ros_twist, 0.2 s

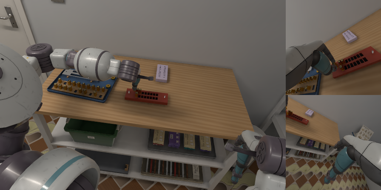R 469 -596 237, 0 0 -100, 100 0 0, 119, tips 21 -13 152, 30 130 154, 6 130 155. L 766 -58 106, 12 4 -99, -91 -40 -12, 1, tips 21 -44 152, 24 -74 154, 9 -56 78. Base. Camera 20 -418 831, 67 27 -69, 43 -90 6

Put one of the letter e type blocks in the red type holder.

right_twist: {linear: {x: 0.000, y: 0.000, z: 0.000}, angular: {x: 0.00, y: 0.00, z: 0.00}}
right_gripper: {position: 0.119}
right_thumb: {thumb_x: 0.000, thumb_y: 0.000, thumb_z: 0.000}
right_index: {index_x: 0.000, index_y: 0.000, index_z: 0.000}
right_middle: {middle_x: 0.000, middle_y: 0.000, middle_z: 0.000}
left_twist: {linear: {x: 0.031, y: -0.088, z: -0.036}, angular: {x: 0.02, y: -0.03, z: 0.04}}
left_gripper: {position: 0.000}
left_thumb: {thumb_x: 0.008, thumb_y: 0.003, thumb_z: 0.000}
left_index: {index_x: 0.000, index_y: 0.000, index_z: 0.000}
left_middle: {middle_x: 0.000, middle_y: 0.000, middle_z: 0.000}
cmd_vel: {linear: {x: 0.000, y: 0.000}, angular: {z: 0.00}}
